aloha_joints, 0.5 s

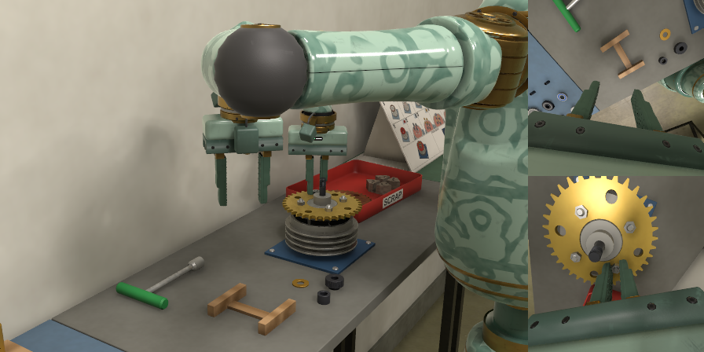R joints 76 17 -87 97 107 -109 -5, 418 -24 955, 0 0 -100, 86 50 0, 12. L joints 104 71 -104 128 122 -103 43, 359 305 1052, 0 1 -100, -71 -70 0, 49. Torso joints 392. Base. Camera -196 1081 1402, 53 -79 -32, -83 -56 0
[1.822, 1.238, -1.807, 2.233, 2.124, -1.790, 0.758, 0.45, 1.323, 0.290, -1.518, 1.692, 1.870, -1.905, -0.090, 0.11, 0.392, 0.000, 0.000, 0.000]

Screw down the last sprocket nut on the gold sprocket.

[1.825, 1.238, -1.806, 2.234, 2.127, -1.792, 0.759, 0.45, 1.426, 0.292, -1.640, 1.699, 1.887, -1.770, 1.048, 0.08, 0.391, 0.000, 0.000, 0.000]
